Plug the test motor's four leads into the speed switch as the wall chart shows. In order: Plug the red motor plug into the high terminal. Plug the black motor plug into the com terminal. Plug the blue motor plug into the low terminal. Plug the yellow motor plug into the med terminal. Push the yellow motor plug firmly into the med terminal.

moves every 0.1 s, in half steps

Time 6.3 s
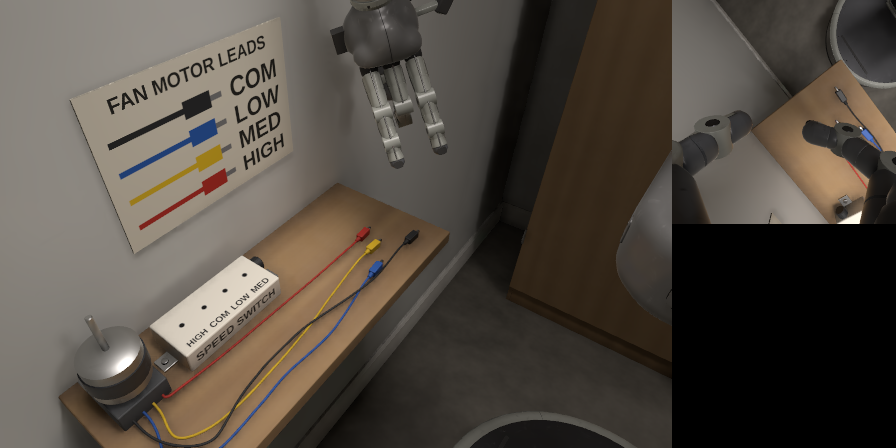C541 R518589419524595518520514403042t500460665i530625657m500526660r470625657e556453360

R474522475503470489500t500511490
R473520476503470489500t500508495
R473522476501472490500t500506499
R474524475503472491500t500505501e469514480
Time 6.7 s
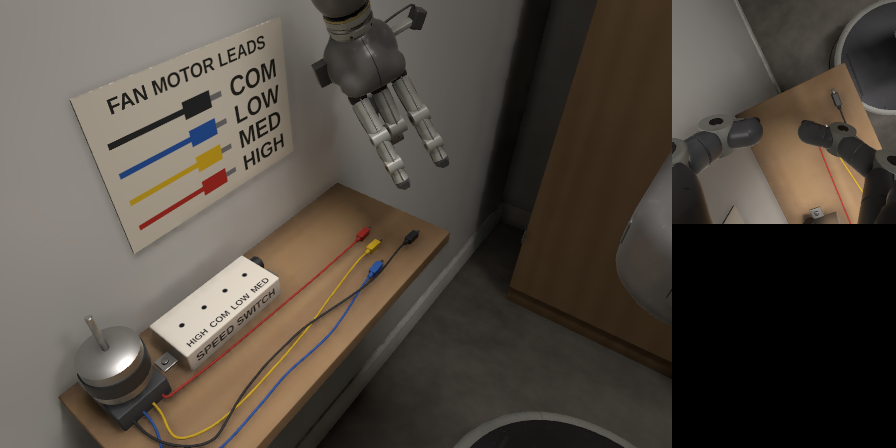C541 R513594414527593525543512410029t500470657i530625657m500522660r470625657e550456358

R474524475503472491500t500503501e469516478
R474524475501470490500t500505499i500498502m500494498r500498502
R474524475501470490500t500504500i500501500m500499500r500501500
R476524476503472491500t500504498i500498502m500494497r500498502
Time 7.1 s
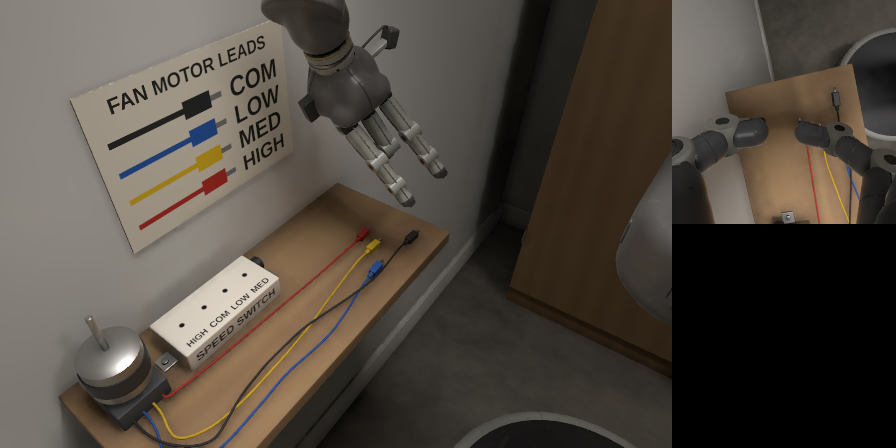C541 R507599408527590533563509423022t500475658i530625657m500520659r470625657e543460354

R476522476504472490500t500502501i500500499m500503501r500500499
R476524476503470489500m500503501
R476524476501470490500t500500501i500503497r500503497
R477524477503472491500i500503497r500503497
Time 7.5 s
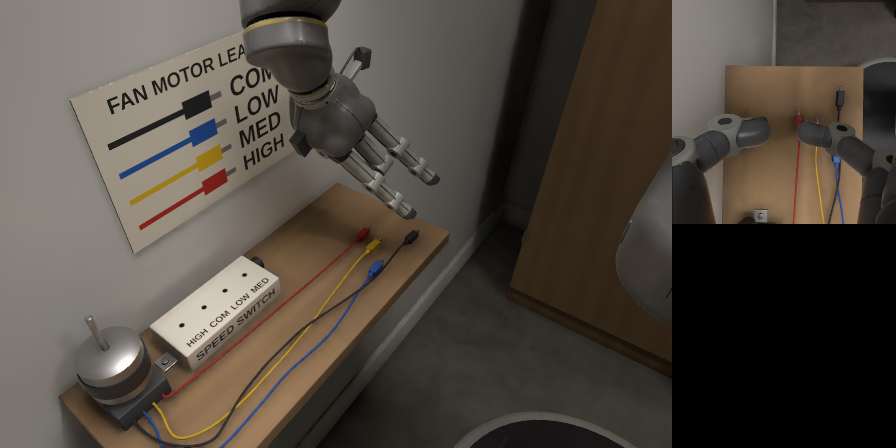C541 R502604404526588541579505439022t500476658i530620661m500522660r470620661e538464350

R479524479503472491500i500503497r500503497
R480526480501470490500i500503497r500503497
R482524482501470490500i500503497r500503497
R483524483503472491500i500503497r500503497
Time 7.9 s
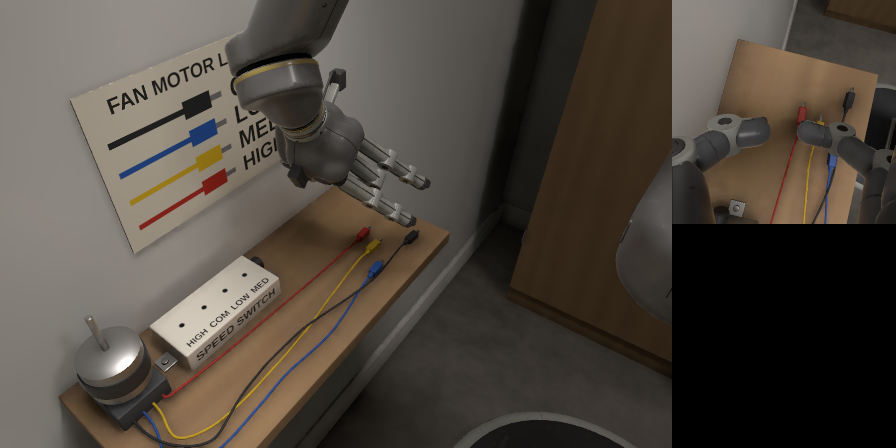C541 R497610399523585547591499458023t500476658i530618662m500522660r470618662e533468346

R486524483503472491500i500503497r500503497
R489522486504472490500i500503497r500503497
R489520489503472491500
R491518492501476493500
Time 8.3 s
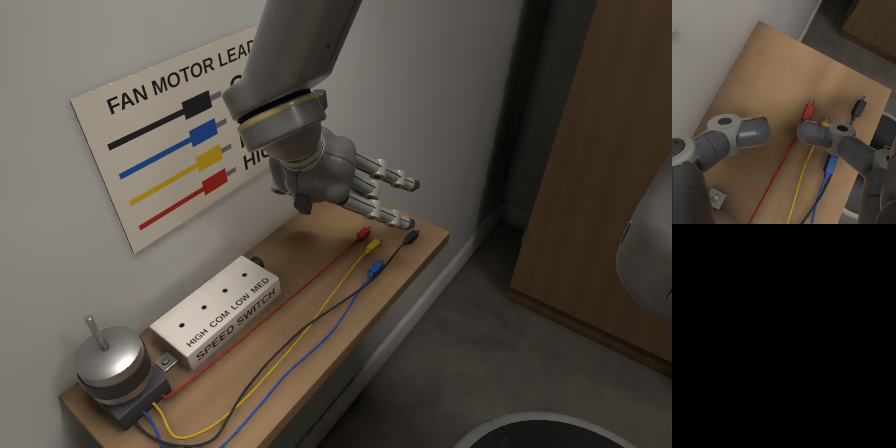C541 R494615397518583554597493478023t500476658i530616664m500522660r470616664e529472342

R496514496501480493500
R499510499500484494500
R501508499500490497500
R501504499501494499500
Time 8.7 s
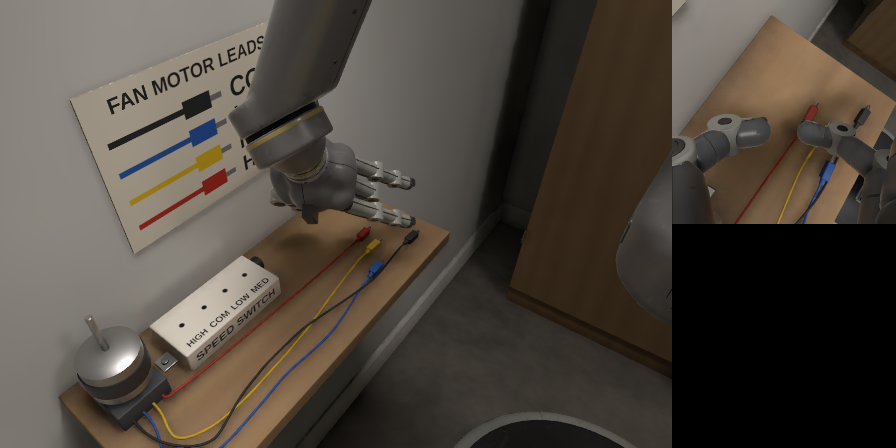C541 R494617396515582556599490488023t500476658i530616665m500522660r470616665e528473340

hold
hold
hold
R511510506
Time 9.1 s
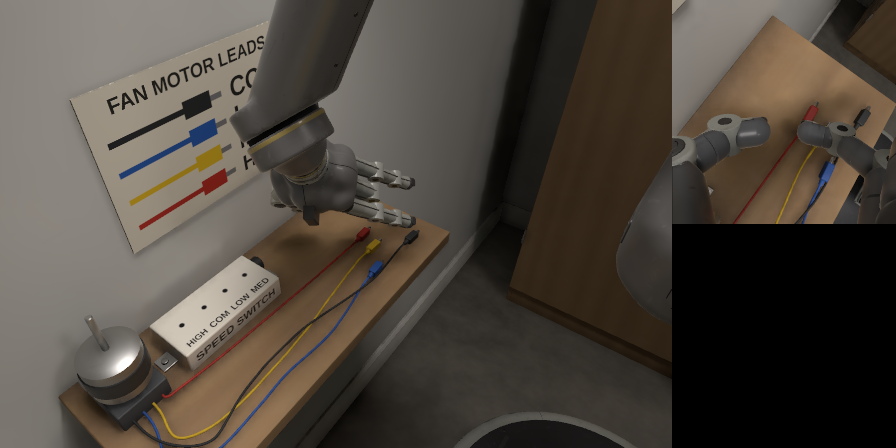C541 R494617396515581556599490489023t500476658i530616665m500522660r470616665e527474340

R523520508
R530530513
R534534514
R537542514500498500500e480526489
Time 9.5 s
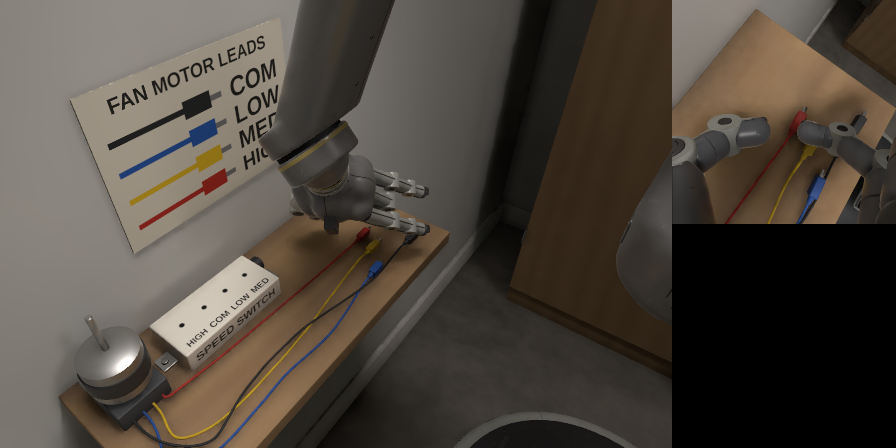C541 R501624399515581556599490489023t500476658i530616665m500522660r470616665e525477340

R534548514e476532485
R528548511e474536489
R520542508e477534492
R513536504e480530492
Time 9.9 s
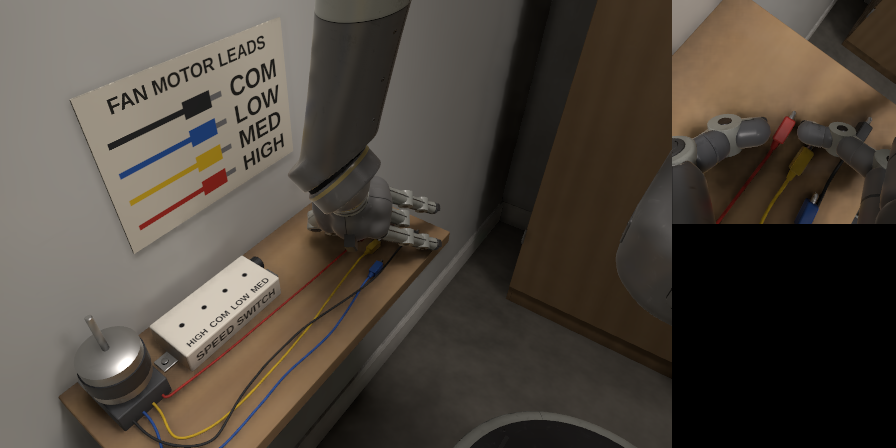C541 R506634401515581556599489490023t500476658i530616665m500522660r470616665e520484337

R506528503e484526493
R500522500r500506495
R500520500r500505496
R501520499r500505496
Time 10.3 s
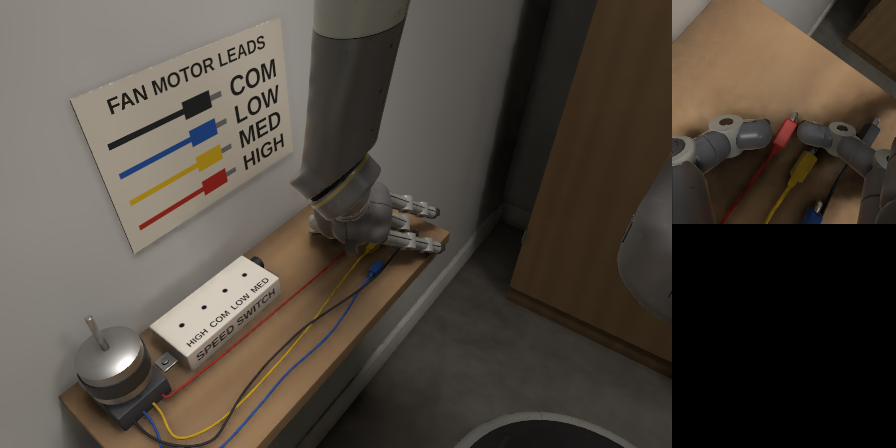C541 R506636402514582556599490489021t500478655i530616665m500522660r470623659e518487337

Rr500504496
Rt500496505r500504496
Rt500496506
Rt500499505i500509492m500496500r500501498
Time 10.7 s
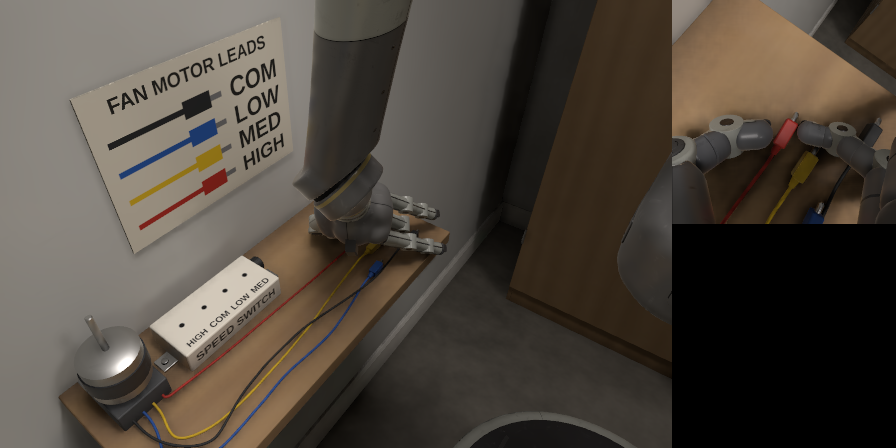C541 R506636402513582556599491489020t500478654i530616665m500522660r470625657e518487336

Rt500501504m500495500r500500499
Rt500501503m500495500
R506516497t500501503m500495500r500501499
Rt500501503m500495500
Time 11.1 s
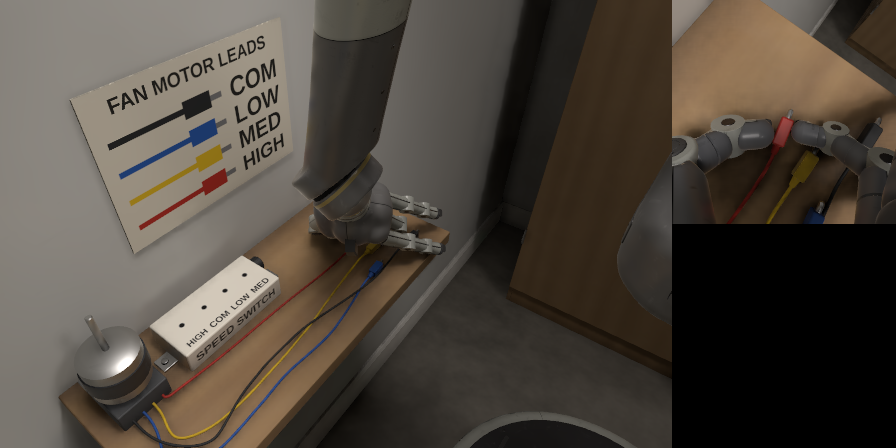C541 R506636402513582556599491489013t500479655i530620661m500516660r470624658e518487336

Rm500495500
R506516497t500497503m500498500
Rt500505499i500503498m500489493r500499501
Rt500512495i500499501m500477484r500496504
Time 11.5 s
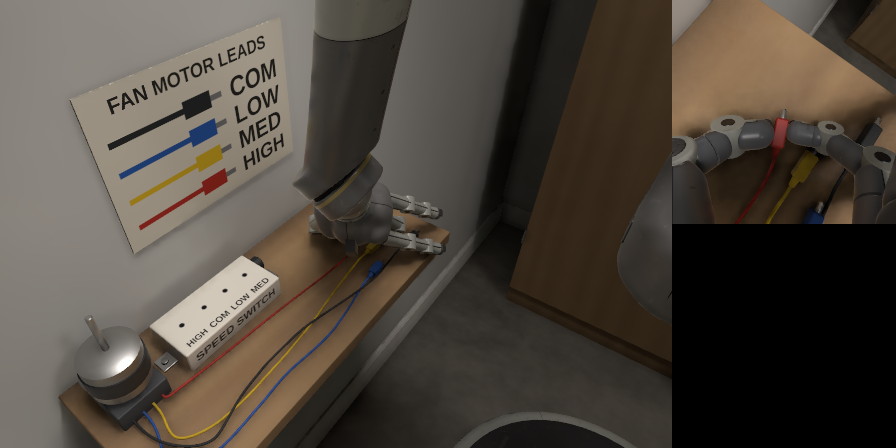C541 R506636402513582556599491489007t500480654i530621660m500511658r470624658e518487336

Rt500518491i500495504m500471477r500492507
Rt500517493i500491507m500473480r500490508
Rt500518492i500492506m500471479
Ri500492506
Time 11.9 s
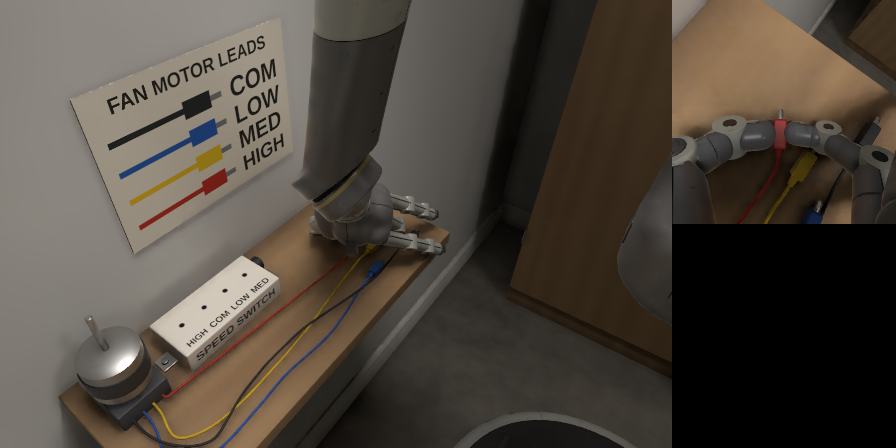C541 R506637401514582556599490489006t500481654i530613667m500510658r470622659e518487337

Rt500518492i500493505r500492506
hold
Ri500499501
R501512499
R501504499
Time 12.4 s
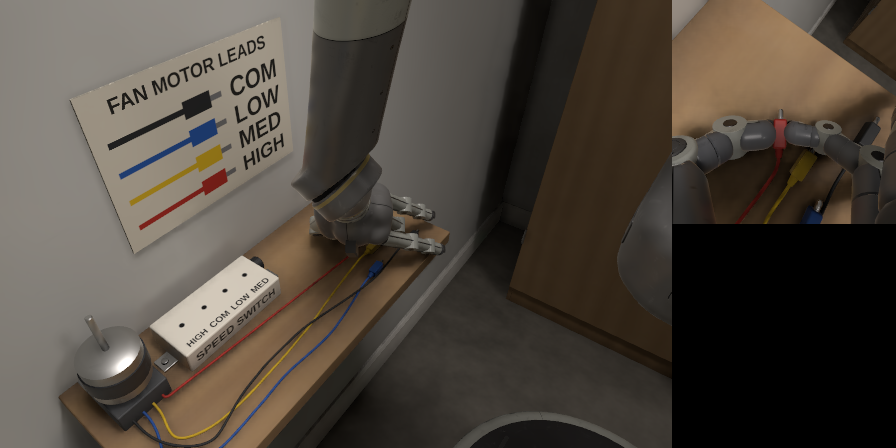C541 R506636401514582556599490489006t500481654i530608670m500510659r470622659e518487337

R500496497
R497478494499500501500
R490460493494504506500i500501499m500470477r500492506
R486450489487510510500t500516491m500472478r500492506
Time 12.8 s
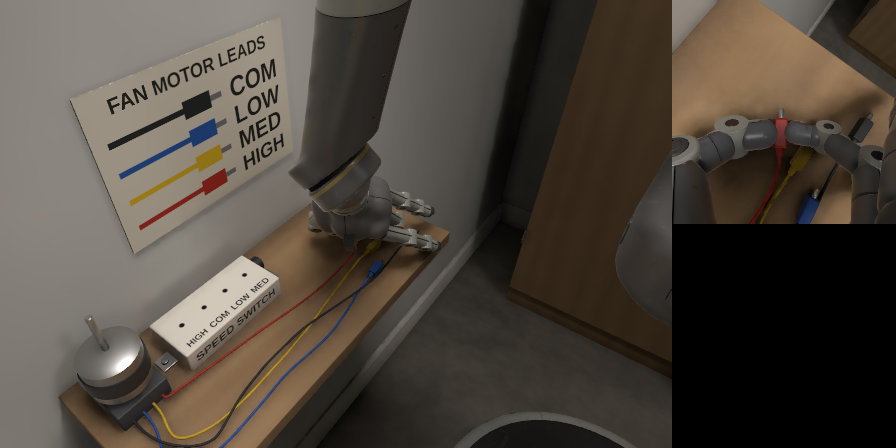C541 R506633400514582555599491489005t500482655i530607671m500511660r470616664e521482339

R482446482482514516500t500513493i500500499m500476482r500492505
R476446476479516519500t500511495i500502499m500480486r500492505
R469448472476518519500t500513494m500477483r500492505
R464454470475518520500t500515492i500505497m500474480r500492505
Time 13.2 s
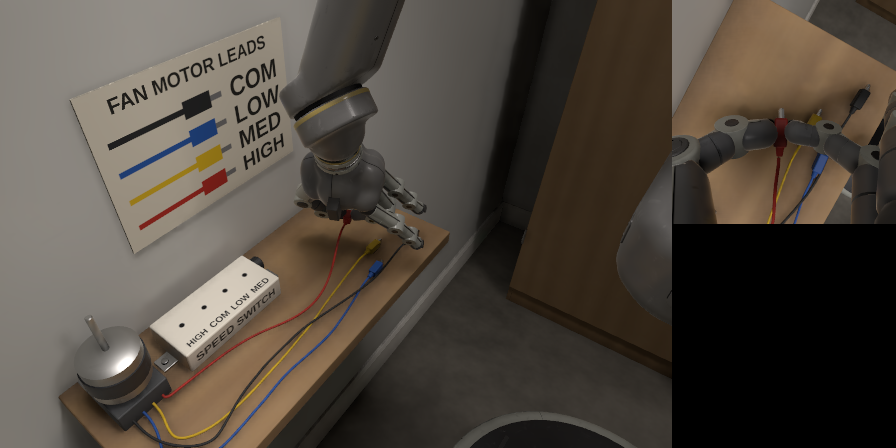C541 R500620394508591540597502477005t500482655i530604673m500511660r470605671e534468350

R463458469475518520500t500517490m500471477r500492504
R463460466475518520500m500470476
R462464465475518520500r500496502
R459468465475518520500r500496501
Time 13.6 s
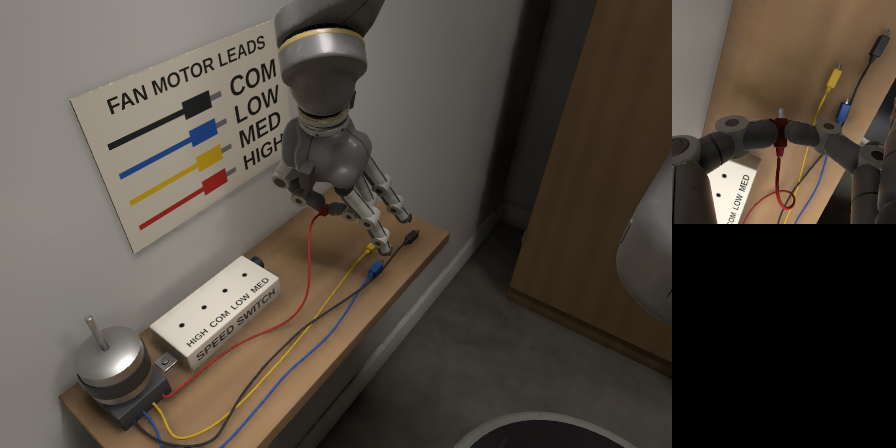C541 R492612387498597522592511463005t500482655i530607671m500511660r470597675e544461359

R456472462475518520500
R456474462475516520500
R456478462475516520500
R456482462475518520500
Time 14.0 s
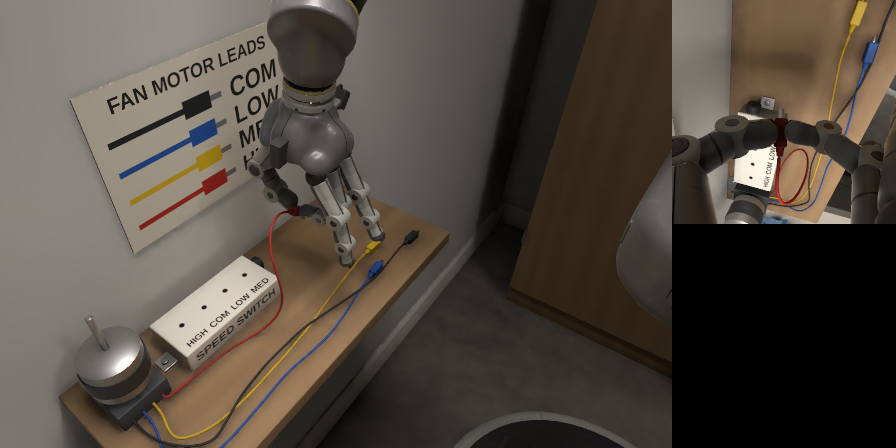C541 R482606378485599506584516449005t500482655i530607671m500511660r470594676e551459366

R456484459473518521500
R456488459473518521500
R457490461475518520500
R456494462475518520500
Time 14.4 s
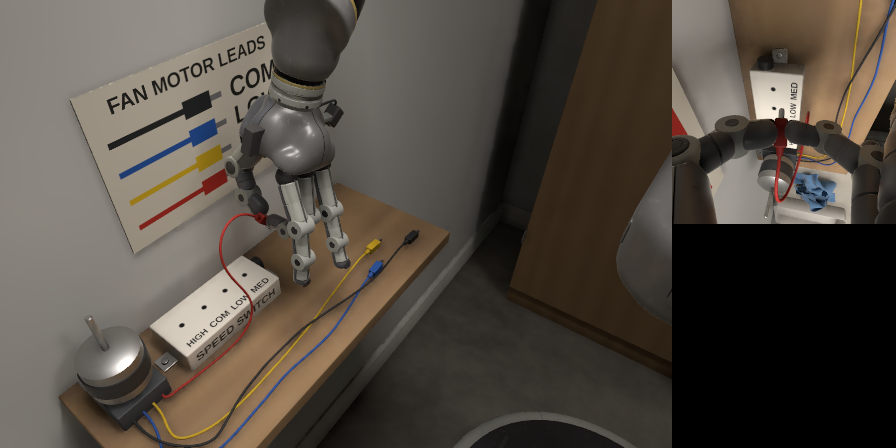C541 R472603369470595491574517434005t500482655i530607671m500511660r470594676e554460375

R455498461476516521500
R457500463476516521500
R463502466477514520500
R470504473482512516500
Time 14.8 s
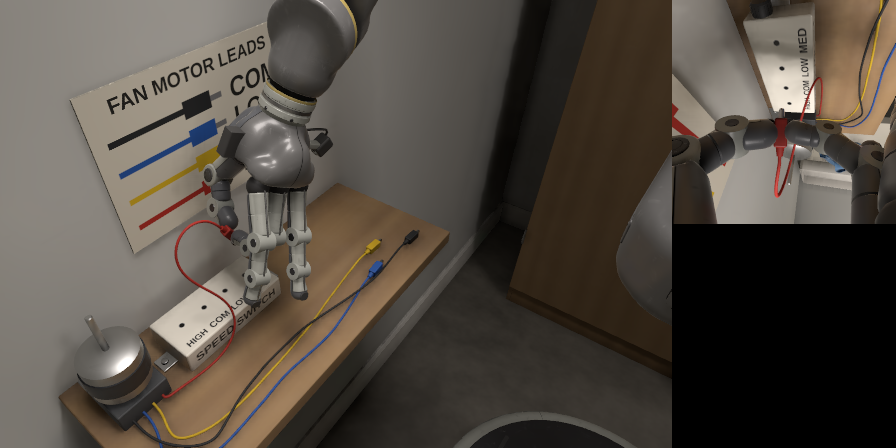C541 R462603361455587481562515423005t500482655i530607671m500511660r470594676e555466385

R479504479486510511500
R487502487
R496502496497502503500t500516491m500472478r500500501
Rt500514492m500474481r500499501
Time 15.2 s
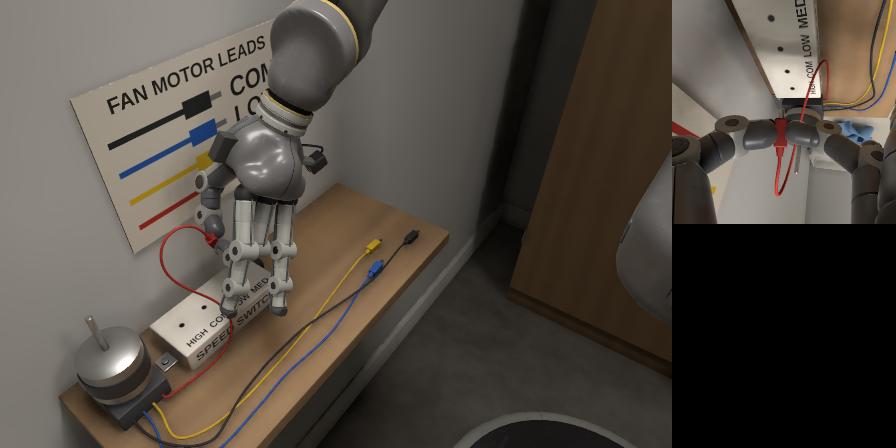C541 R459603358450584478558513419005t500482655i530607671m500511660r470594676e554469389

R501500501499500501500t500511494i500498501m500479485r500495502
Rt500508496i500497502m500484489r500494502
R500500500t500506497i500499500m500486491r500498501
Rr500502500
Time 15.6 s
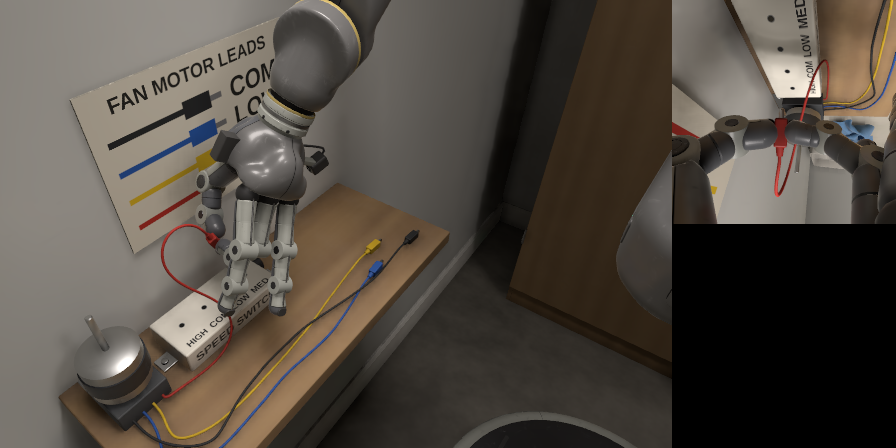C541 R459603359449583477558513419005t500482655i530606672m500511660r470590678e555469390

Ri500501499r500503499
R496502496499502501500
R490504490493504504500t500507497i500507496r500502499
R482506485489508509500
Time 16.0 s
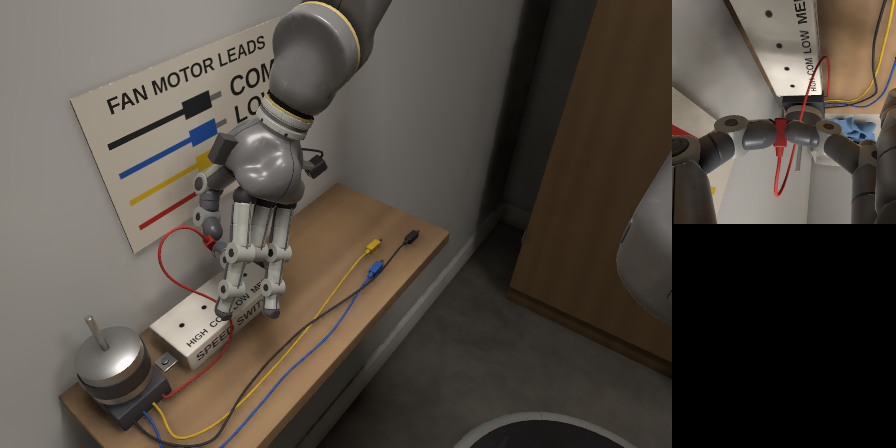C541 R458603357448582476556512418005t500482655i530602674m500511660r470593677e554471391

R476510482486512511500
R473516476483512514500t500508497m500485490
R470520473480512517500t500510495m500481487
R470524476480514517500t500512494m500478485
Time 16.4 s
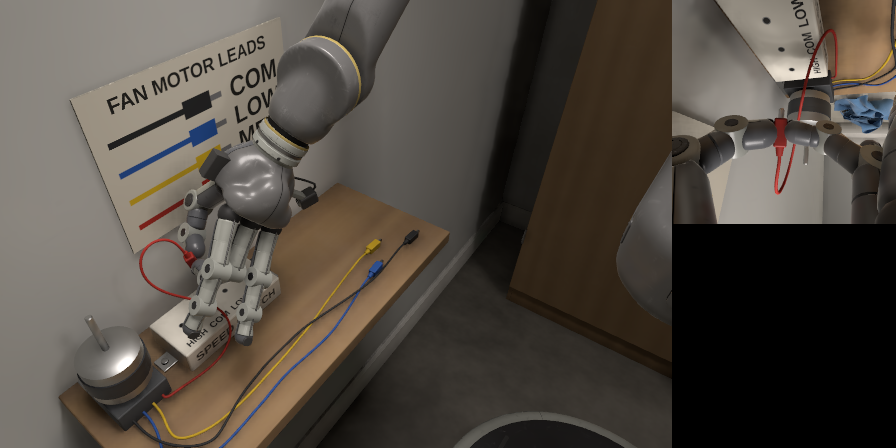C541 R452606353439575473549508413005t500482656i530606671m500511660r470594677e552481400

R473528479480516517500t500514493m500476482
R479532482485514516500t500516491m500473479
R482532487489510511500t500518489m500470476
R486528492493504507500
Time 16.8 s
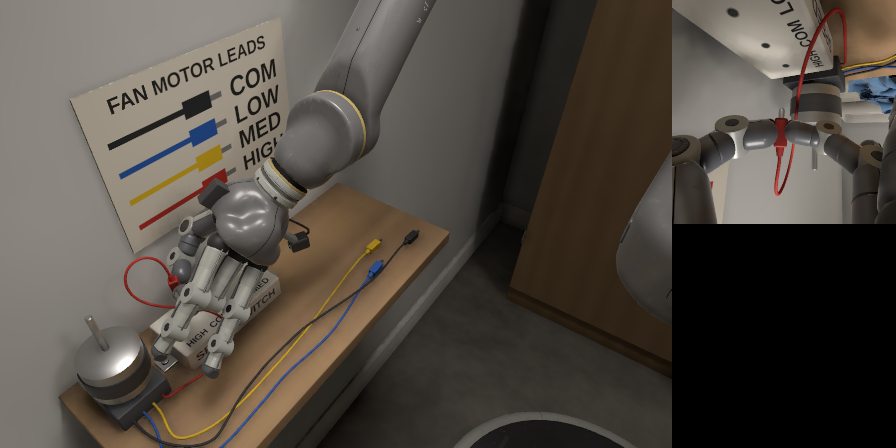C541 R446613348428563471538501408005t500482655i530607671m500511660r470594677e550497409

R491526494t500519490m500469477
R496518496499500501500t500517491m500472480
Rt500514493i500498501m500476484r500496502
Rt500510495m500480488r500495502
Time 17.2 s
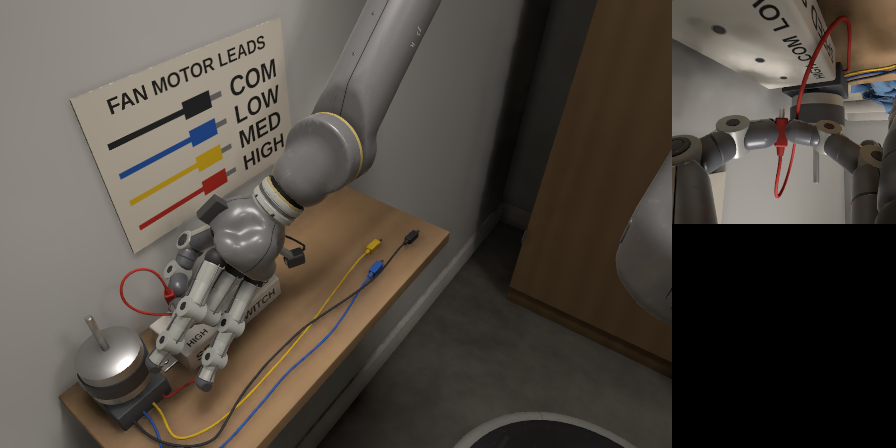C541 R444617347427561470538500407005t500483656i530606672m500511660r470593677e548503411

Rt500509496i500499500m500483489r500498501
R500500500i500504497r500501499
R501508501
R503522500i500507495r500503499
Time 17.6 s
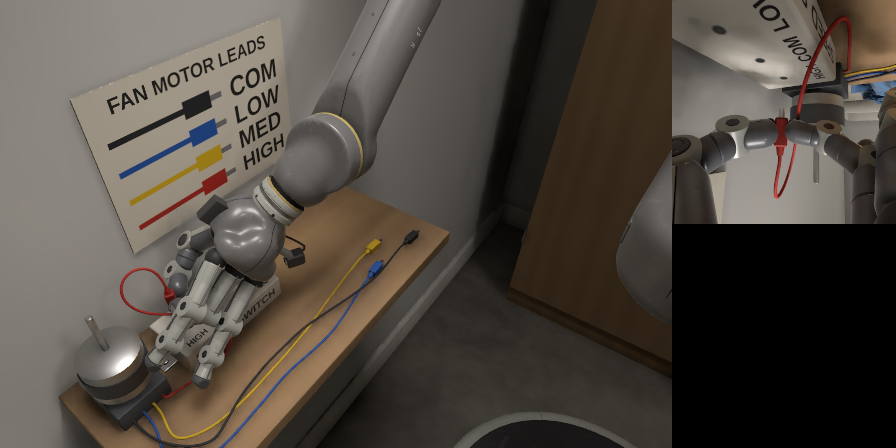C541 R445617347427561470538500407005t500482656i530600675m500511660r470591678e548503411

R503530500
R501528501
R501522501e499522507
R501516501e499516504
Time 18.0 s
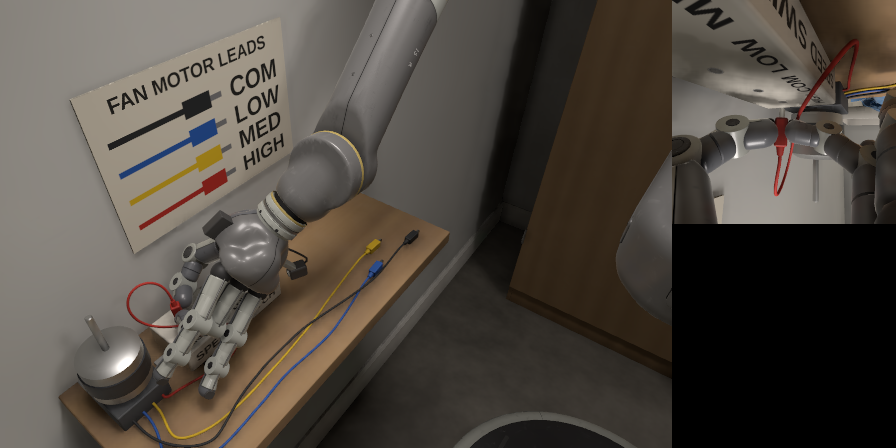C541 R445623347427561470538500407005t500482656i530601675m500511660r470594677e547509413

R500514500e497514503
R499512499e497512503
R500510500t500510495i500507495m500481488r500501499e499508501
Rt500512495m500478486e499508501
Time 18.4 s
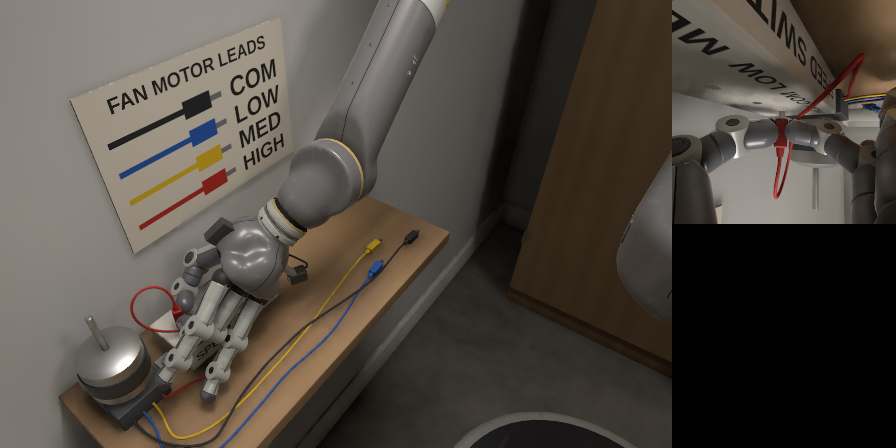C541 R445625347427561470538500407005t500483656i530601675m500511660r470594677e546511413

Rt500514493m500475483
Rt500516491m500472480
Rt500518490m500469477
R500508500t500520488m500467474
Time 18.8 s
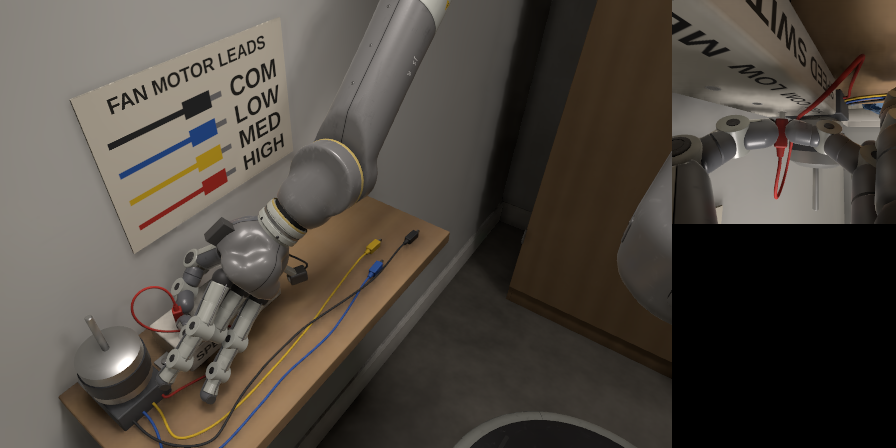C541 R445625347427561470538500407005t500483656i530601674m500511660r470595676e547512413

R500514500
R499520499
R499524499m500466474
R499526499
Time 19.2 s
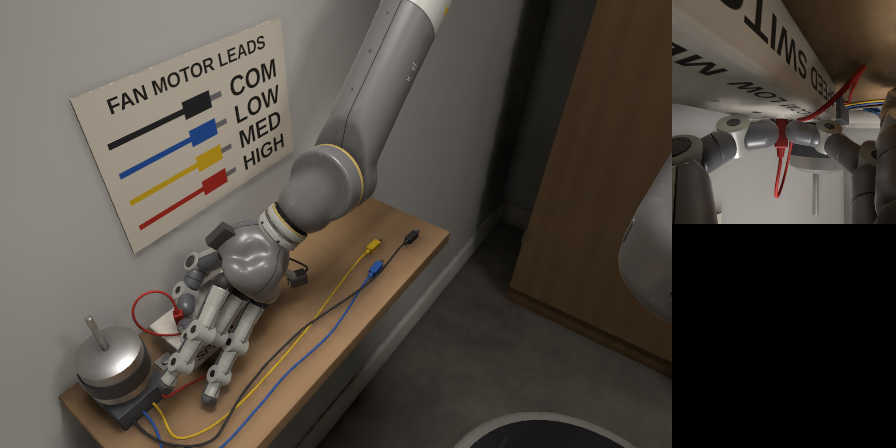C541 R445627347426561470538500407005t500483656i530601674m500511660r470595676e546513413

hold
hold
R499520499
R500516500
R500508500
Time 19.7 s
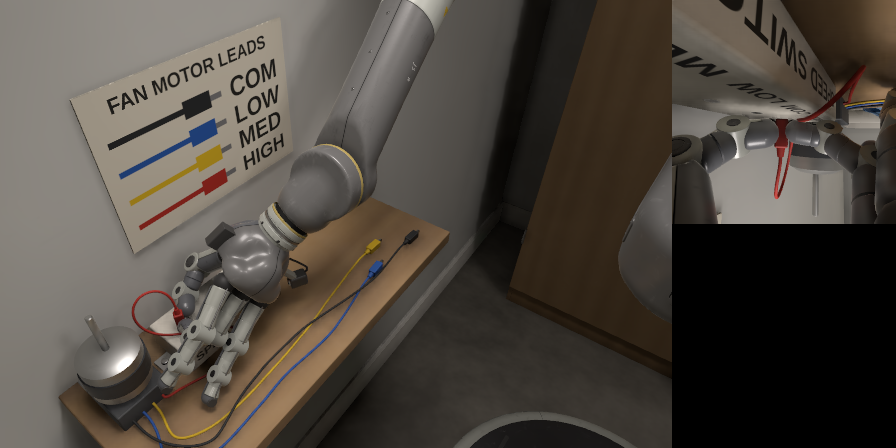C541 R445627347427561470538500407005t500483656i530601674m500511660r470595676e546513413

R501504501
R501500501
R503498500
hold
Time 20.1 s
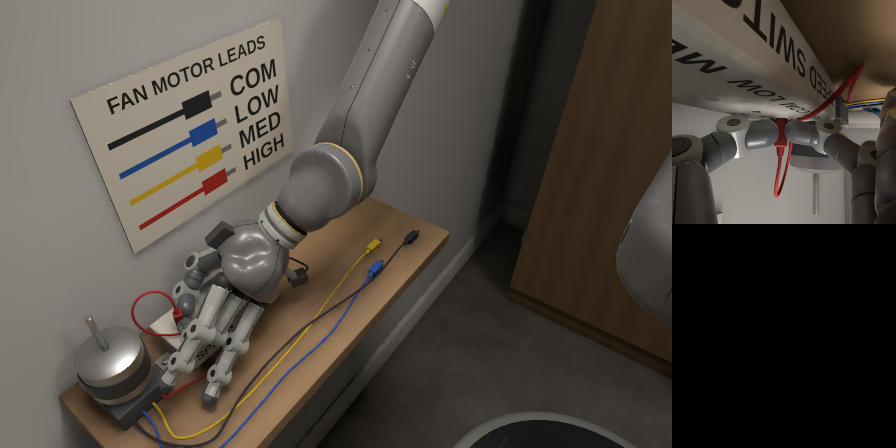C541 R445627347427561470538500407005t500483657i530601674m500511661r470595676e546512413

hold
Rt500519489i500508495m500469476r500503499
Rt500509495i500515490m500484488r500513493
Rt500497500i500520485m500504497r500519489
Rt500493502i500517487m500511499r500522486
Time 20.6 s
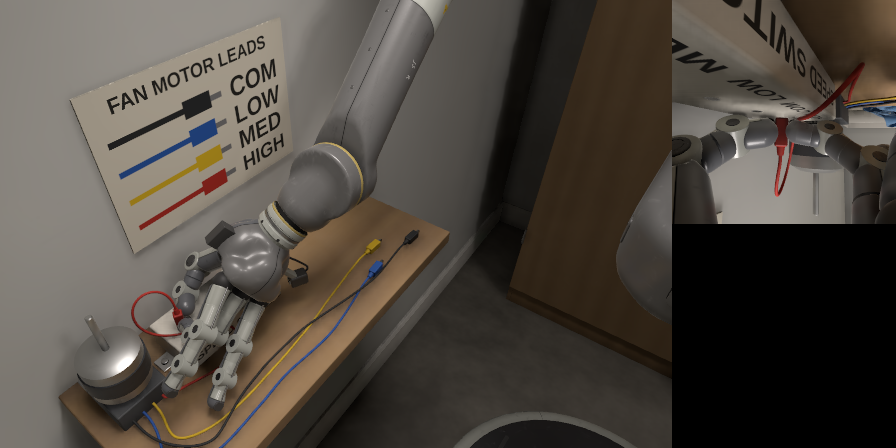C541 R445627347427561470538500407008t500482657i530615665m500513659r470609668e546512413

Rt500492502m500512499r500519487
R500500500t500493502i500508493m500511501r500511492
Rt500497500m500508501r500505495
hold
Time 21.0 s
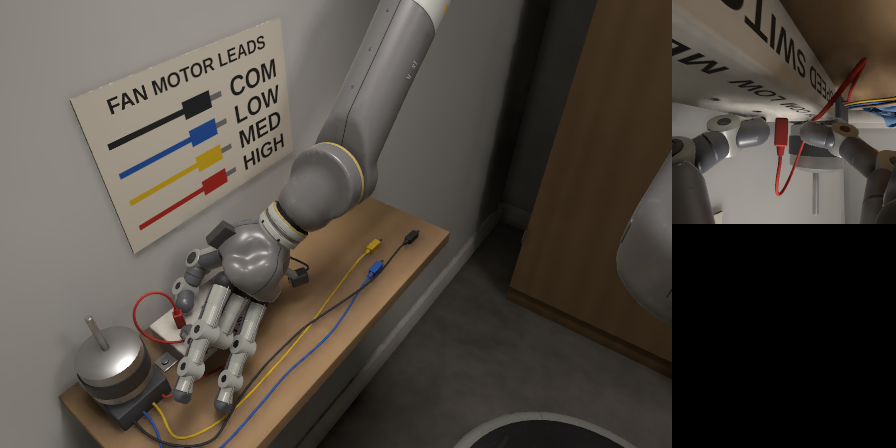C541 R445627347427561470538500407026t500475658i530623659m500525660r470623659e546512413

R504498501r500501499
R510496504m500501500r500503497
R517492508501500499500t500501500m500499500r500503497
R526486511504500496500t500501500m500497500r500505496
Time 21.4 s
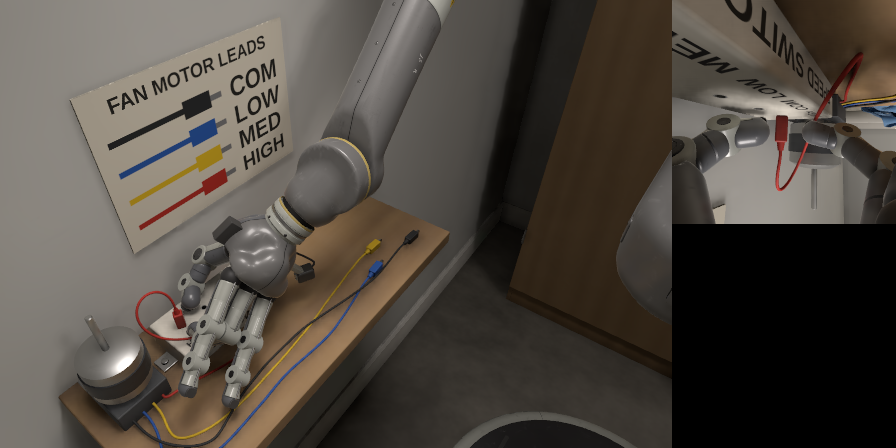C541 R448625349427562470538500407027t500475658i530623659m500526660r470620661e548510414

R531482514508498489500m500496500
R531480514513494482500r500505496
R531480517517492474500r500503497
R535478521521492470500r500501499
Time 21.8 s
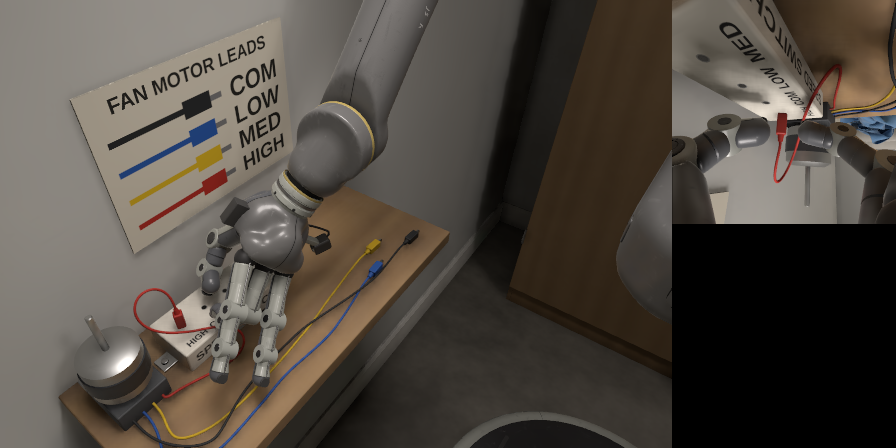C541 R455621353439575474542504409023t500476658i530623659m500522660r470624657e547493405

R541476524522490469500
R547478527522490469500
R551482531522492469500
R554484534522492469500
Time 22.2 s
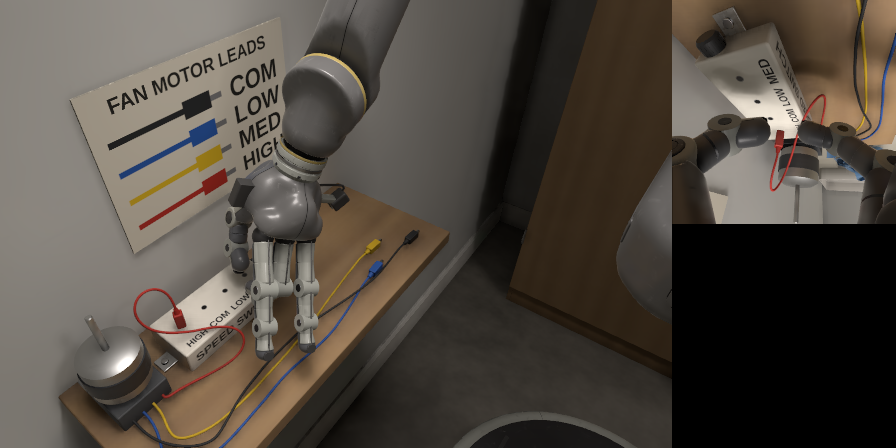C541 R467618359458590484550508414023t500476658i530623659m500522660r470625657e545472384

R558486535522492469500
R562488536522492469500
R565490539522492469500e492468408
R568494542522492469500e491478415
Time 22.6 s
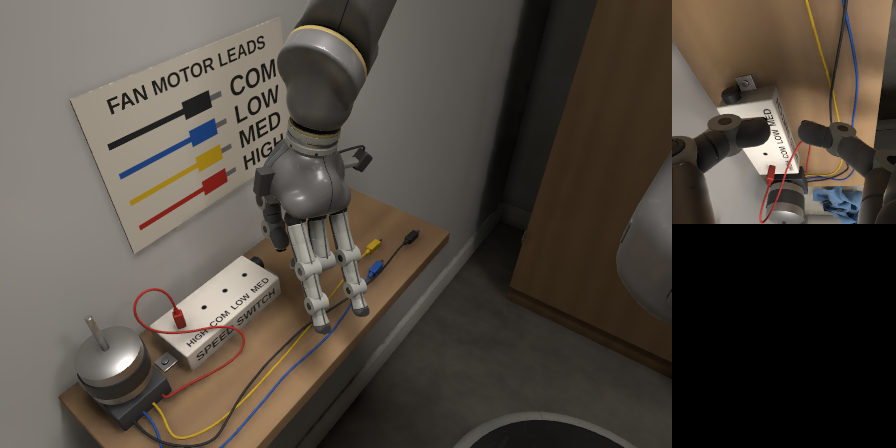C541 R479616366477597495557509418023t500476658i530623659m500522660r470625657e544463365

R570496543524492467500
R572500546524490467500
R574502548524490467500
R577506548524492467500
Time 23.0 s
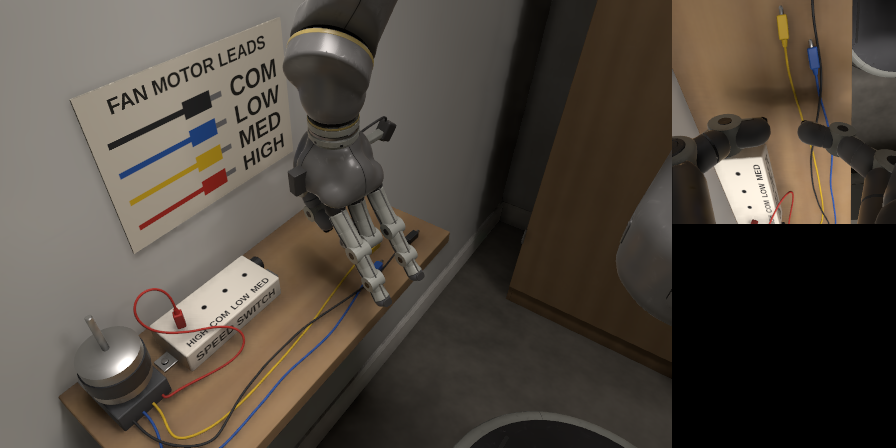C541 R498615378502599513565508425023t500476658i530623659m500522660r470625657e542461352

R575510546522492469500
R572512543522492469500
R570516541525490469500
R564518538525490469500e453540442
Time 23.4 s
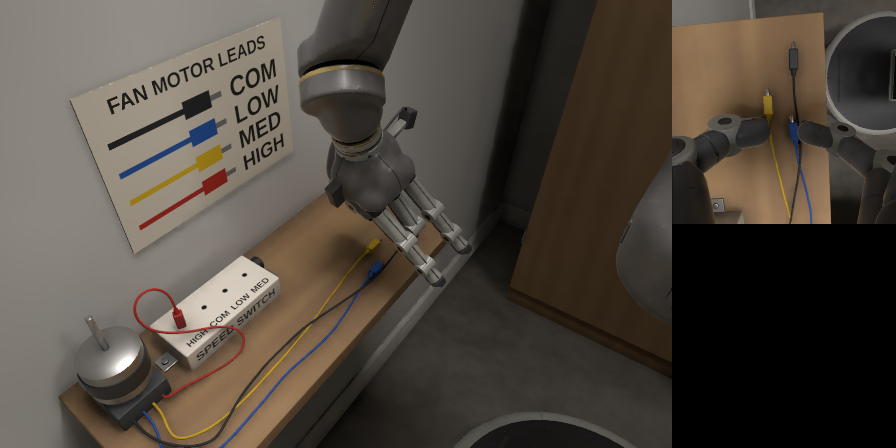C541 R514618387522593529572505431023t500476658i530623659m500522660r470625657e537464344

R550518532522492472500e452544447
R534518522518494476500
R520516514514494480500
R510512504511496486500
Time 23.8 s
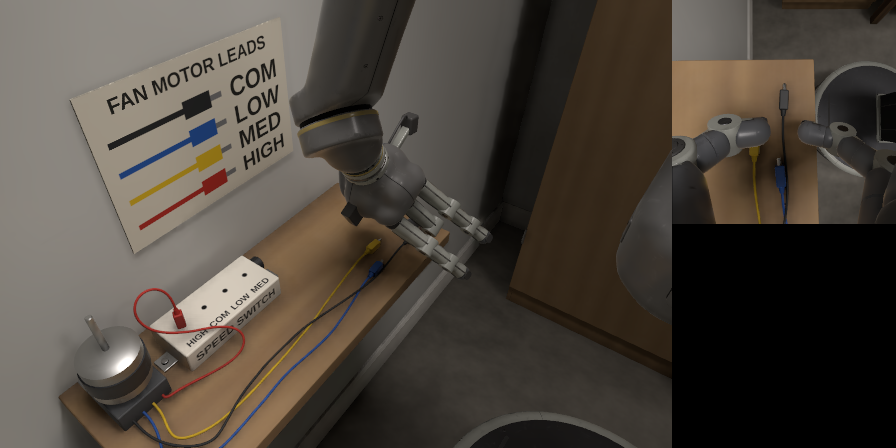C541 R521621392535584541575500434023t500476658i530623659m500522660r470625657e528473335

R504508501508498491500
hold
hold
hold
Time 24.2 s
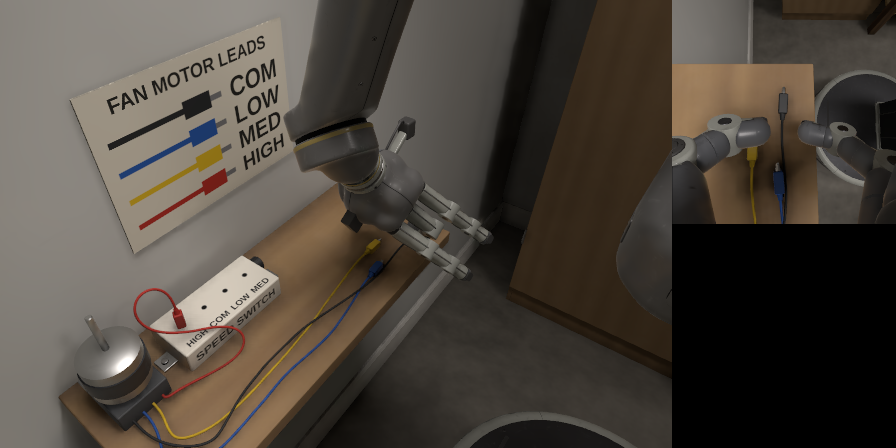C541 R521622392537582543576500435023t500476658i530623659m500522660r470625657e526476333

hold
R507510507
R514522517
R519532521
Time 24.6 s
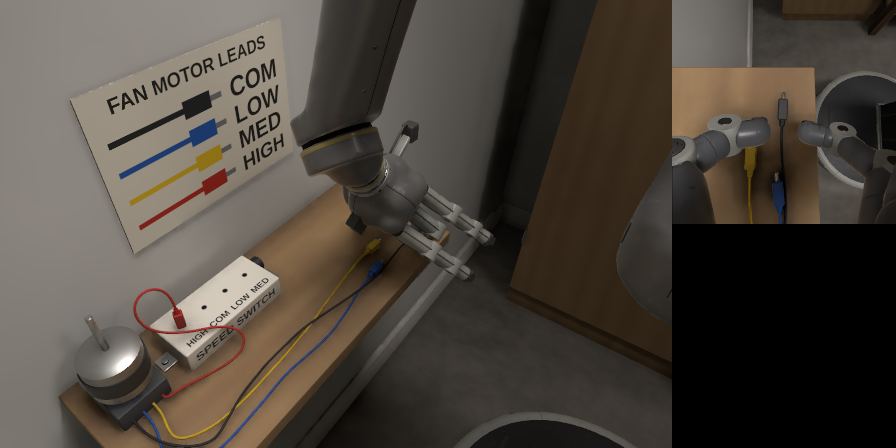C541 R523625394537582543576500435023t500476658i530623659m500522660r470625657e524478334

R519538521
R514540517500500500500
R511538514
R509534508
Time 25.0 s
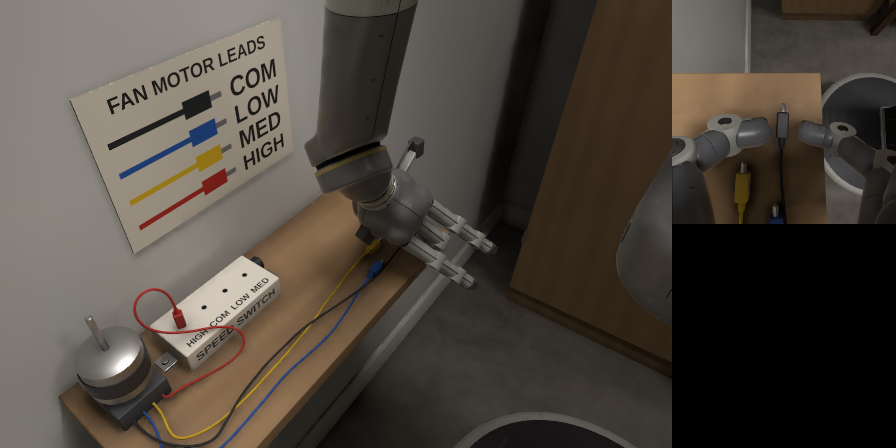C541 R526634398538582543575500434023t500476658i530623659m500522660r470625657e519485336

R504528504
R500520500
R499512499
R499512499
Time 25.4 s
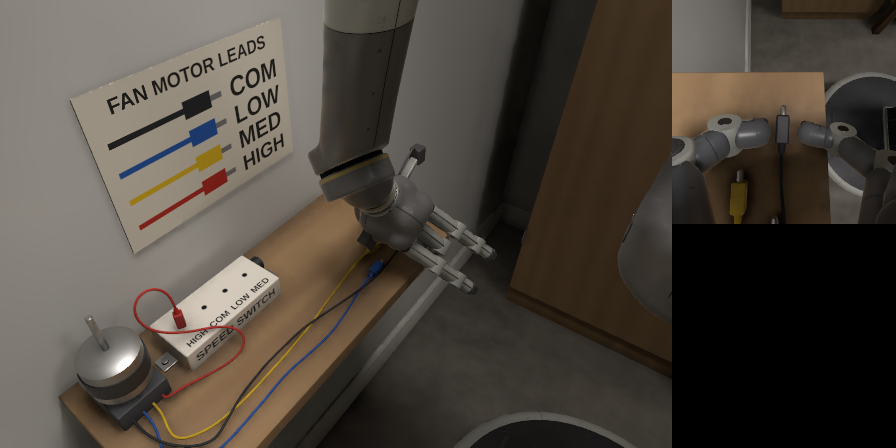C541 R527636398538582543575500434023t500476656i530623659m500522659r470625657e517488336

Rt500500501i500501499m500498500r500499501
Rt500503500i500498501m500493498r500496504
Rt500506498i500495504m500489496r500493506
Rt500509497i500494505m500486494r500491507
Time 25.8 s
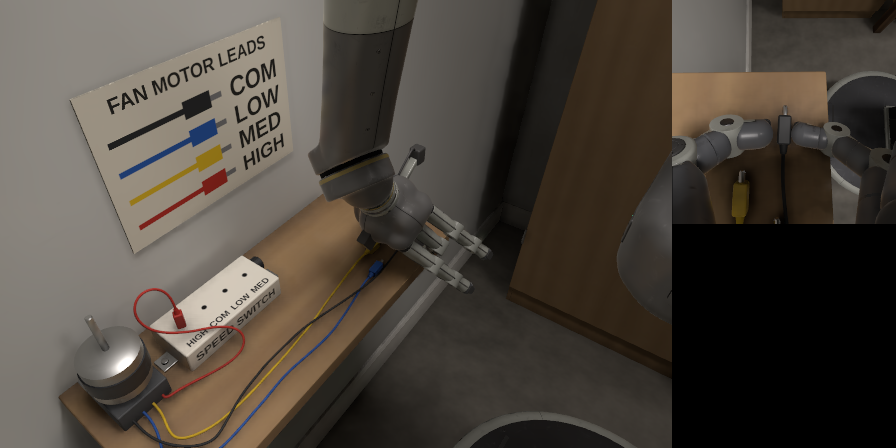C541 R527637399537582543575501434012t500479654i530616665m500514656r470618663e517488336

Rt500515494i500496503m500479488r500493506
Rt500518492i500496502m500476485r500495503
Rt500516493i500496503m500477486r500497502
Rt500518492i500498501m500475484r500496502
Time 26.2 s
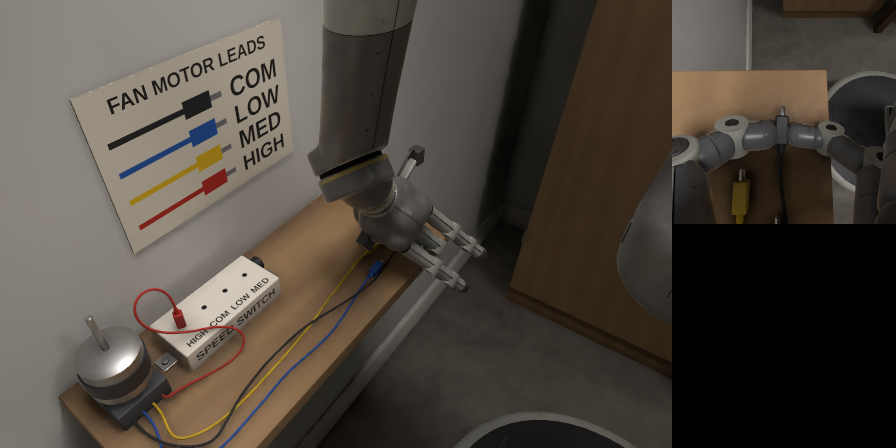C541 R526637398537582544575501434006t500482654i530608670m500512656r470610668e517488336

Rt500519491m500474483r500493504
Rm500473483r500493504
Ri500496502m500473482r500493504
Ri500494504r500493503
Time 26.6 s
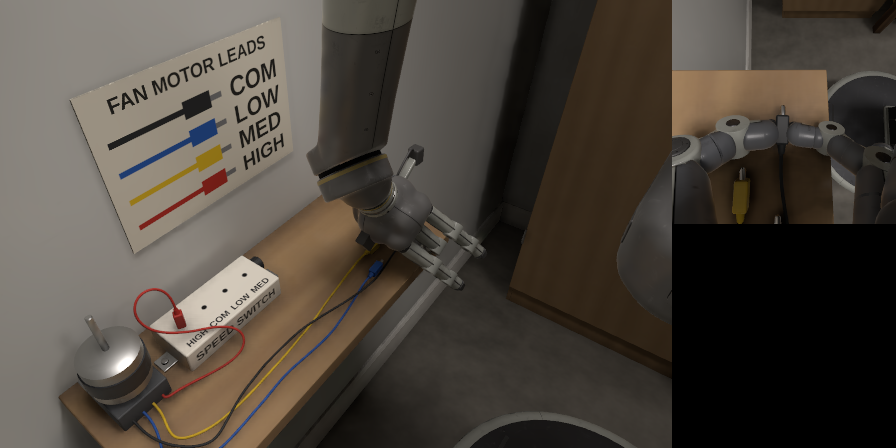C541 R526637398537582543575500434006t500483655i530606671m500512657r470602673e517488336

Ri500493504r500495503
R504506496r500495502
R501500496i500498501r500496502
R500492494i500498501m500473481r500497501
